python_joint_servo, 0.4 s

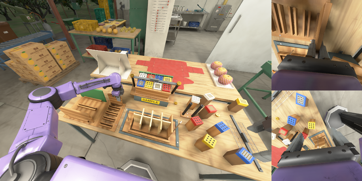R joints 131 99 83 131 4 -164 43, 307 -379 322, 0 1 -100, -94 35 0, 94. L joints 87 50 82 91 -63 -95 -22, 545 249 92, 0 0 -100, 100 -4 0, 14. Torso joints 769. Base. Head 13 47. Camera 128 17 677, 67 15 -73, 22 -98 0
right.servo_j([2.283, 1.724, 1.441, 2.294, 0.062, -2.860, 0.743])
right.gripper.move(0.094)
left.servo_j([1.525, 0.864, 1.424, 1.592, -1.106, -1.663, -0.379])
left.gripper.move(0.014)
torso.move(0.769)
base.move(0.000, 0.000, 0.000)
head.move(0.223, 0.816)

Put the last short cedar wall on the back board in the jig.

right.servo_j([2.281, 1.725, 1.445, 2.294, 0.066, -2.864, 0.746])
left.servo_j([1.565, 0.875, 1.443, 1.610, -1.053, -1.726, -0.350])
left.gripper.move(0.000)
